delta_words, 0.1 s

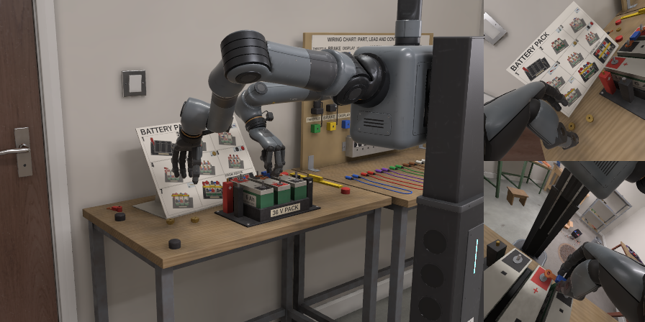R 91 393 1619, 0 100 -2, 60 -1 -80, 8, tips 16 34 124, 24 58 125, 6 59 125, -14 42 56. L -146 383 1534, -1 100 0, 37 0 -93, 56, tips 17 -10 124, 27 -83 125, 6 -83 125, -16 -83 121. Base. Camera 538, 0 22 98, 100 0 0

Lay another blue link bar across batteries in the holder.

R down 6 tipaway 0 close 8t502522493i499488496m500489495r500500501 L right 0 close 1t500501500i500500500m500500500r500500500 B500500500
